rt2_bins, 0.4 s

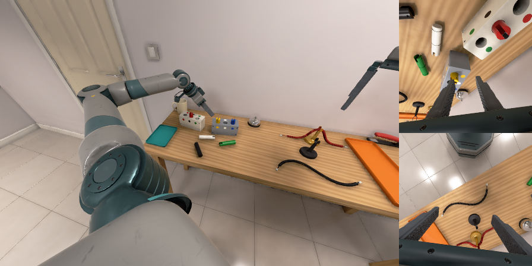R 713 45 345, 0 0 -100, 0 100 0, 128. L 543 595 143, 58 -15 -80, 24 97 0, 50. Camera 104 73 559, 44 62 -65, 82 -58 0

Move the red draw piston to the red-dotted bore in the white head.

0 128 128 128 128 128 128 0 90 182 128 132 142 120 155
